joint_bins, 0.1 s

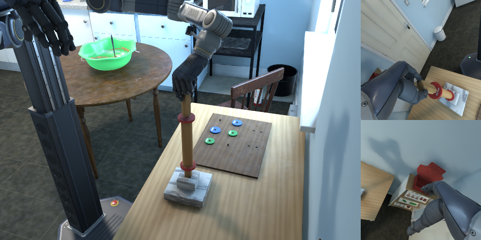R joints 54 99 -32 81 71 -115 18, 486 -340 718, 0 0 -100, 100 0 0, 96, tips 15 -12 123, 21 106 124, 4 106 125, -13 107 122, -28 104 102. L joints 18 84 -79 51 115 -87 -80, 548 44 419, 1 0 -100, 38 93 0, 10, tips 15 -28 124, 15 -62 125, 6 -45 62, -10 -43 56, -22 -42 51. Torso joints 839. Base. Camera 1034 -708 933, -46 69 -56, 84 54 -4

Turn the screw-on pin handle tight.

128 128 128 128 128 128 128 255 128 128 128 128 128 128 128 128 128 128 128 128 128 128 128 121 129 129 117 127 117 113 0 128 128 128 128 128 128 128 128 128 128 128 128 128 128 128 128 128 128 128
